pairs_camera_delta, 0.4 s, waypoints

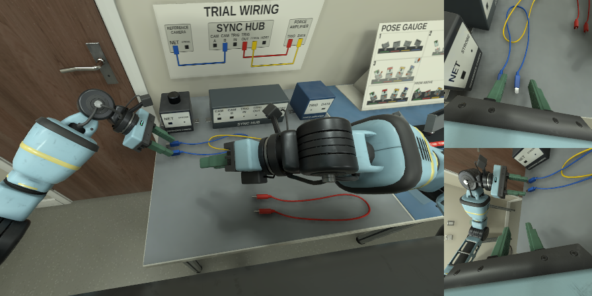R -20 32 372, -79 15 60, 62 11 78, 32. L -163 -8 544, 64 44 63, 9 77 -63, 46. Base. Head -8 50. Camera 460, 0 -64 -77

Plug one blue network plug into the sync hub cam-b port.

R: position x=-6 y=+5 z=+4 rotation rx=-0.4 ry=-1.3 rz=+2.6 | L: position x=+0 y=+0 z=+0 | base forward=+0 left=+0 turn_left=+0.0
